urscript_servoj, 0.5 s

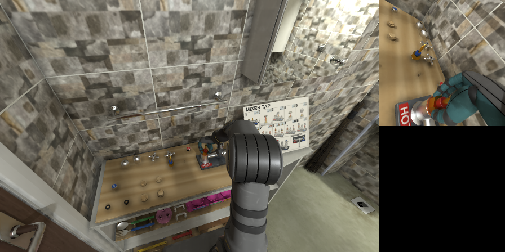R joints 8 17 -16 110 54 47 -96, 483 -71 102, 0 1 -100, 80 59 0, 19, tips 7 21 104, 21 50 105, 5 56 105. Torso joints 424. Camera 21 137 668, 75 -21 -63, -27 -96 0
servoj([0.1475, 0.2976, -0.2850, 1.9218, 0.9452, 0.8241, -1.6714])
rq_move(195)
set_thumb([0.007, 0.021, 0.104])
set_index([0.021, 0.050, 0.105])
set_middle([0.005, 0.056, 0.105])
set_torso([0.424])

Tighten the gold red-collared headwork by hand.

servoj([0.1699, 0.3289, -0.2758, 1.8775, 0.9317, 0.8966, -1.7389])
rq_move(241)
set_thumb([0.017, 0.045, 0.095])
set_index([0.018, 0.038, 0.100])
set_middle([0.005, 0.042, 0.100])
